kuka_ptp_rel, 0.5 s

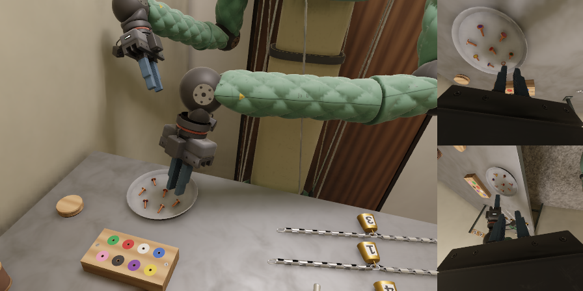R joints -25 7 32 132 -123 86 80, 435 -408 197, 54 45 -71, -84 20 -51, 21. L joints 36 1 -76 85 20 -78 45, 625 -297 61, 31 -18 -93, 50 86 0, 15. Torso joints 943. Camera 1045 -149 479, -81 -12 -57, -19 98 5

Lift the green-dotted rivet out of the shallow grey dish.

R: PTP_REL {A1 3.04, A2 0.12, A3 0.23, A4 -0.82, A5 -1.97, A6 7.52, A7 14.07}
L: PTP_REL {A1 -0.12, A2 -0.15, A3 -0.09, A4 -0.41, A5 -0.16, A6 0.30, A7 0.02}
